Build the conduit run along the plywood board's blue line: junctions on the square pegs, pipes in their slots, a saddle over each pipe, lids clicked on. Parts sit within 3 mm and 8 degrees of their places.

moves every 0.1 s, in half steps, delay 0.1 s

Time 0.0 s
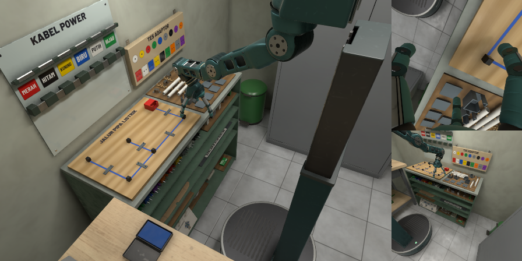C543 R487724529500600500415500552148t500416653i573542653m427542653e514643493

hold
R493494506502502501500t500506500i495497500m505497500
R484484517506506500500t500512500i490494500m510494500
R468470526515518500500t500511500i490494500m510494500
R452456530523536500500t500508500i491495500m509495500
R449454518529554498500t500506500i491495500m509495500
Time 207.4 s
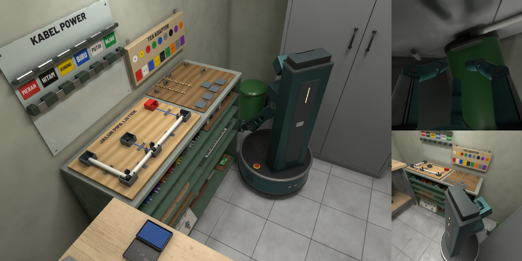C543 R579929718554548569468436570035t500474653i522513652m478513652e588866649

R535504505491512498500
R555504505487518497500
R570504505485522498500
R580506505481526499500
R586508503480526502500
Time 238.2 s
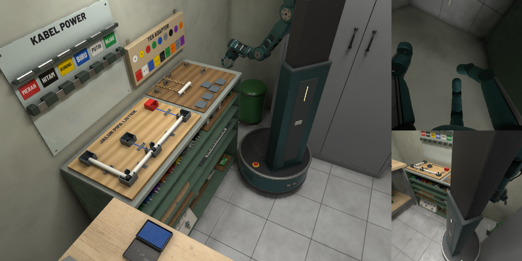C543 R544784732472594516443497418065t500411651i508504653m478513652e591719657

R500534500e500536500
R500542500e500540500
R500546500e500542500
R500550500e499542502
R500550500e499542502
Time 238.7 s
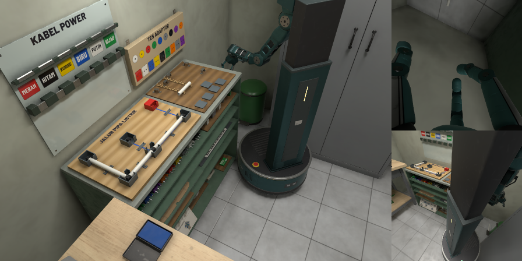C543 R544795732472594516443497418067t500409651i508504653m478513652e591729657

R500544500e500542500
R500542500e500542500
R500542500e500542500
R500542500e500542500
R500540500e500542500
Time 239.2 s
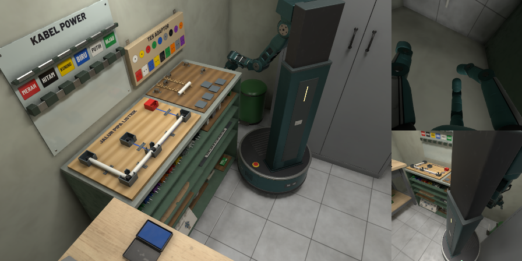C543 R544807732472594516443497418067t500409651i508504653m478513652e591740657

R500540500e500542500
R500542500e500542500
R500542500e500542500
R500544500e500542500
R500542500e500542500
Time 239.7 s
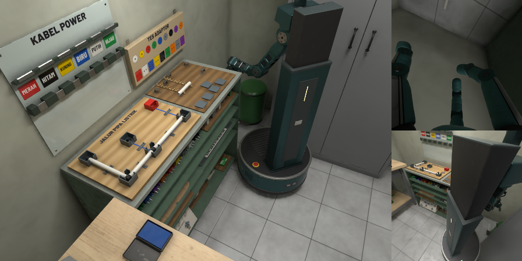C543 R544818732472594516443497418067t500409651i508504653m478513652e591751657

R500540500e500542500
R500538500e500542500
R500540500e500542500
R500544500e500542500
R500544500e500542500
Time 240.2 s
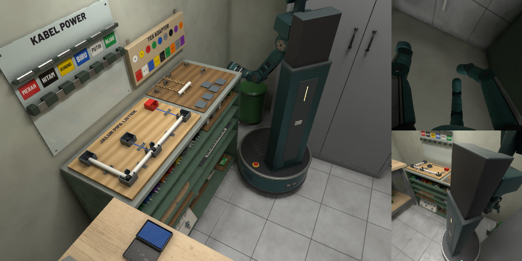C543 R544829732472594516443497418067t500409651i508504653m478513652e591762657

R500540500e500542500
R500538500e500542500
R500542500e500542500
R500544500e500542500
R500544500e500542500
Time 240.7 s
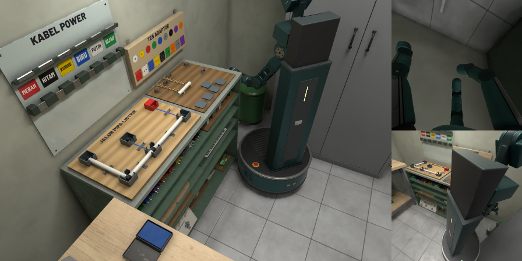C543 R544841732472594516443497418067t500409651i508504653m478513652e591773657

R500542500e500542500
R500542500e500542500
R500540500e500542500
R500540500e500542500
R500540500e500542500
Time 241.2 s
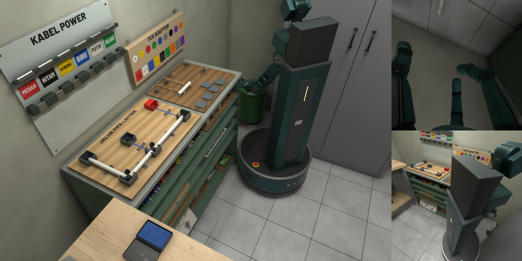C543 R544852732472594516443497418067t500409651i508504653m478513652e591785658

R502542499e500542500
R500540500e500542500
R500542500e500542500
R500542500e500542500
R500542500e500542500
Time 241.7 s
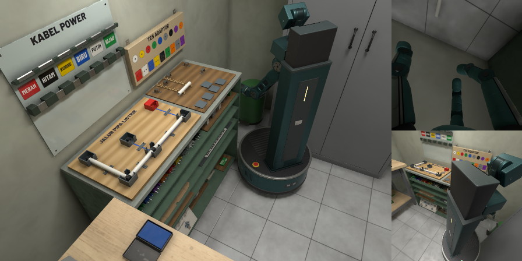C543 R544863732472594516443497418067t500409651i508504653m478513652e591796657

R500542500e500542500
R500542500e500542500
R500542500e500542500
R500538500e500544500
R500532500e501544498
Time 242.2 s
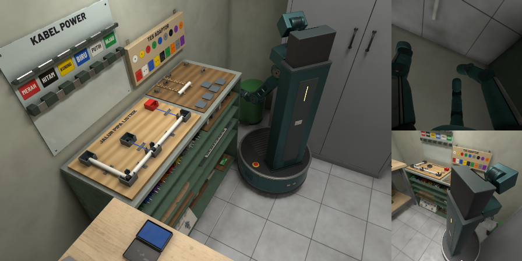C543 R544873732472594516443497418067t500409651i508504653m478513652e591807657

R500526500e501538498
R500520500e502526499
R500512500e500514500
R500506500
hold
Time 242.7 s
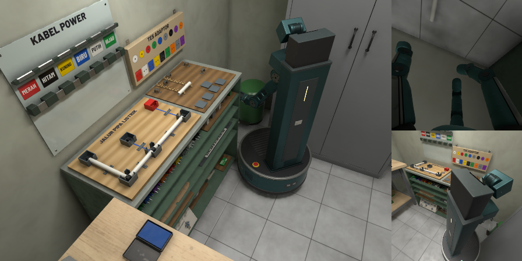C543 R544880732472594516443497418067t500409651i508504653m478513652e591816657

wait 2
R500502500
R500510500e500508500
R500520500e500520500
R500532500e500534500
R500542500e500542500
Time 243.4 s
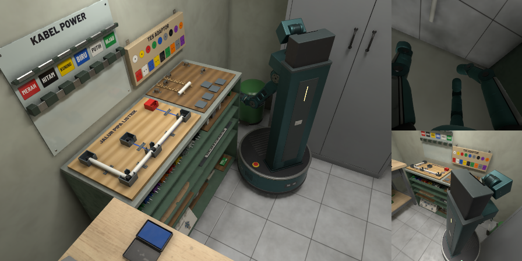C543 R544882732472594516443497418067t500409651i508504653m478513652e591817657

R500550500e500544500
R500554500e500542500
R500548500e500542500
R500544500e500542500
R500542500e500542500
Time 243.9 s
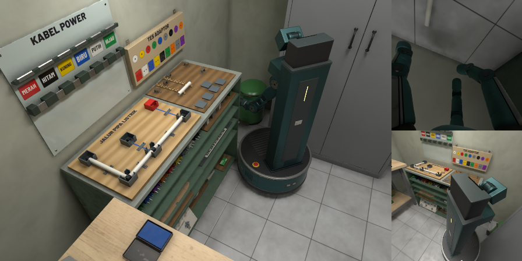C543 R544895732472594516443497418067t500409651i508504653m478513652e591829657

R500542500e500542500
R500544500e500542500
R500542500e500542500
R500540500e500542500
R500542500e500542500
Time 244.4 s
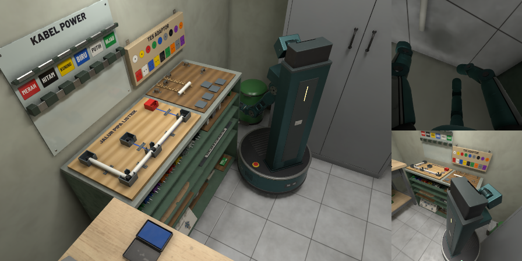C543 R544906732472594516443497418067t500409651i508504653m478513652e591840658

R502544499e500542500
R500540500e502542499
R500540500e500542500
R500542500e500542500
R500542500e500542500
